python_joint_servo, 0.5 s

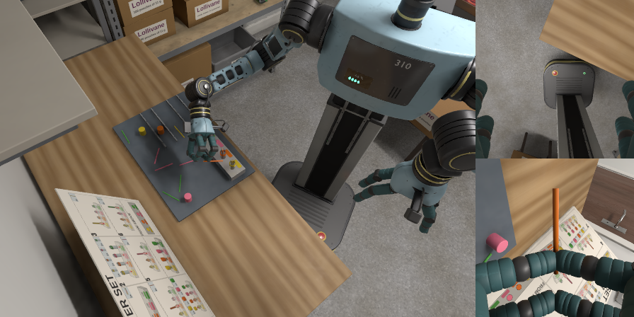R joints -28 21 32 119 -98 60 98, 427 -336 131, 75 48 -45, 13 56 82, 0, tips 19 -5 108, 19 6 109, -19 5 108, -19 -5 108. L joints 102 37 -76 101 -76 109 -22, 434 126 370, 0 0 -100, 0 -100 0, 112, tips 19 66 131, 19 -66 131, -19 -66 131, -19 66 131. Torso joints 783. Base. Camera 830 -38 965, -48 -22 -85, -48 88 4
right.servo_j([-0.495, 0.359, 0.557, 2.075, -1.717, 1.050, 1.718])
right.gripper.move(0.000)
right.move_thumb(0.019, -0.005, 0.108)
right.move_index(0.019, 0.006, 0.109)
right.move_middle(-0.019, 0.005, 0.108)
right.move_ring(-0.019, -0.005, 0.108)
left.servo_j([1.782, 0.652, -1.324, 1.769, -1.319, 1.899, -0.390])
left.gripper.move(0.112)
left.move_thumb(0.019, 0.066, 0.131)
left.move_index(0.019, -0.066, 0.131)
left.move_middle(-0.019, -0.066, 0.131)
left.move_ring(-0.019, 0.066, 0.131)
torso.move(0.783)
base.move(0.000, 0.000, 0.000)

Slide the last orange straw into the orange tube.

right.servo_j([-0.546, 0.028, 0.757, 2.019, -1.225, 1.213, 0.629])
right.move_thumb(0.019, 0.003, 0.101)
right.move_index(0.019, -0.007, 0.097)
right.move_middle(-0.019, -0.008, 0.097)
right.move_ring(-0.019, 0.007, 0.098)
left.servo_j([1.781, 0.652, -1.325, 1.770, -1.320, 1.898, -0.390])
